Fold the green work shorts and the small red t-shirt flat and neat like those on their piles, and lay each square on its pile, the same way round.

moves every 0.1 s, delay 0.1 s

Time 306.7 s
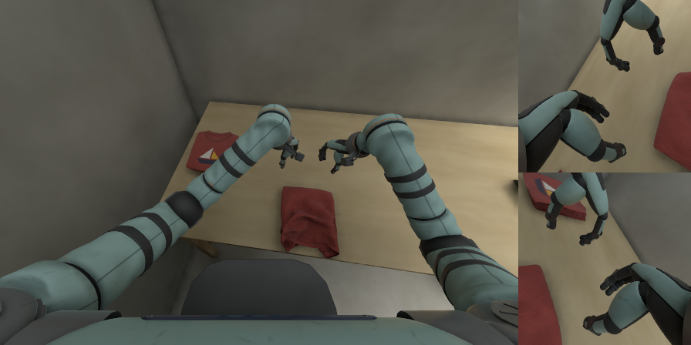C556 R558611333498599485466514593046t513510604i517568605m503569605e606601267 L525612337497599485444486418046t513490604i518432605m503431605e457598290 E500550

R506515493484500502500 L507515494485500501500e503485511
R505516493484500502500 L507516494485500502500e504486510
R505517494485500502500 L506517494485500502500e507487508
R504519494485500502500 L505518494485500501500e509490504
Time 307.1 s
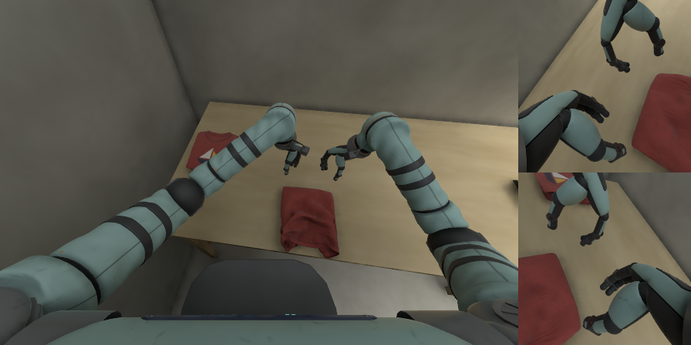C556 R561618329494592461466535587046t513510604i517568605m503569605e608598269 L529618334494592461444465425046t513490604i518432605m503431605e459591295 E500550

R503518494486500502500 L503518493486500501500e509491503
R501517494487500501500 L502517493488500502500e508491504
R500514496490500501500 L501514495490500502500e507491503
R500510497493500501500 L500510497493500501500e505494502
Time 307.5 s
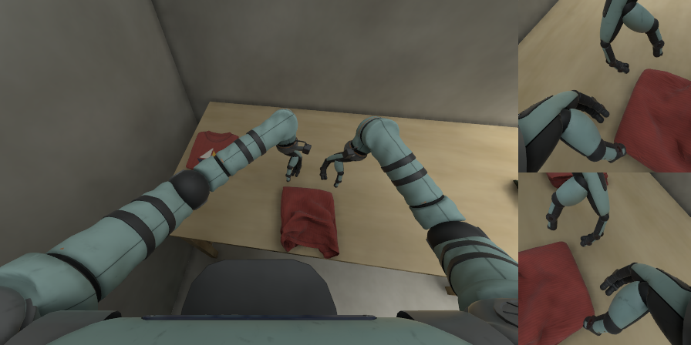C556 R562626326492581442465552577046t513510604i517568605m503569605e607597271 L531626331492581442445448435046t513490604i518432605m503431605e463587297 E500550

R500505498 L499505498496500500500e502497501
R499501498 L499501498
R499500499500500500500
hold
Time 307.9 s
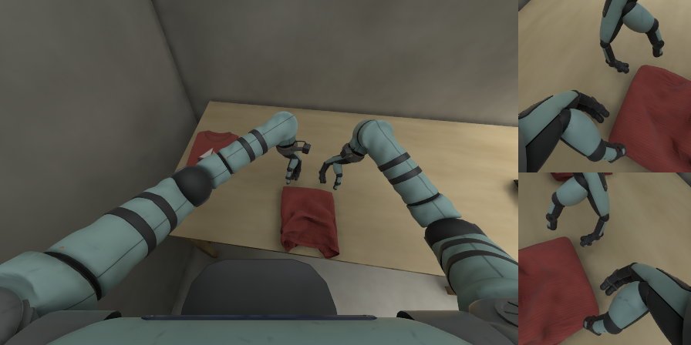C556 R562628325491577437464557574046t513510604i517568605m503569605e607597272 L531628330491576436446442439046t513490604i518432605m503431605e464585297 E500550

hold
hold
hold
R499503498 L499503499
R499506498 L499506499e498499501
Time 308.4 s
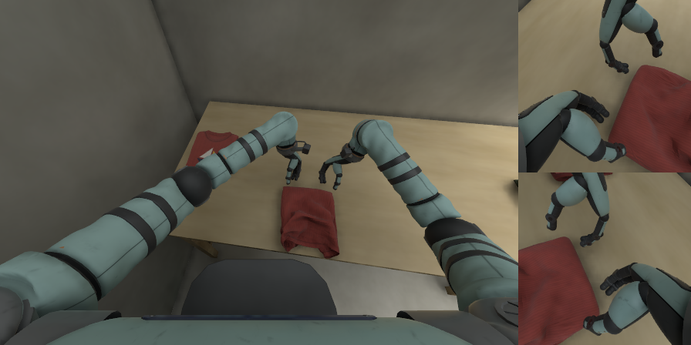C556 R562628326491577436464557574046t513510604i517568605m503569605e607597272 L531628330491576436446443439046t513490604i518432605m503431605e464585297 E500550

R499509498 L499508498e496499501
R499511498 L498511497e496501500
R499511497 L497512497e498503498
R499511497 L497511498
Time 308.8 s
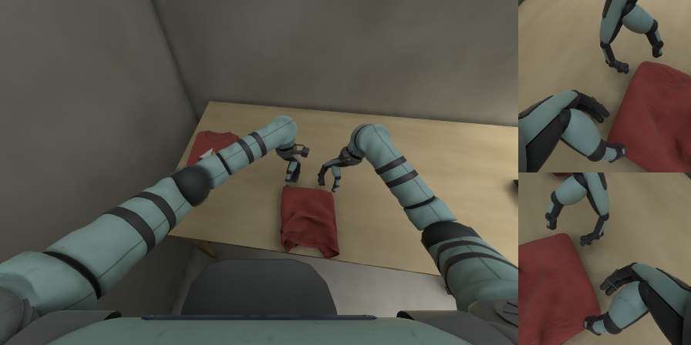C556 R562632325491577436464557574046t513510604i517568605m503569605e605599271 L531632329491577436446443439046t513490604i518432605m503431605e463585298 E500550

R500510498 L498509498
R500507498 L499507498
R499503499 L499504499
hold
